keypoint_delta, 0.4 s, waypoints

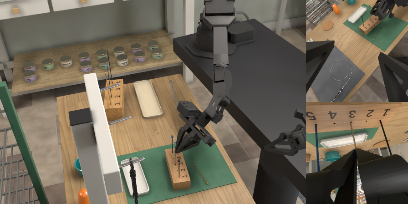R 31 832 820, -67 64 -36, 47 -1 -88, 1. L 256 649 640, -72 64 28, 62 40 68, 66. Camera 932, -3 62 79, 100 5 0

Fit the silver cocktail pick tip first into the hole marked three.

R499501499503500496498500504
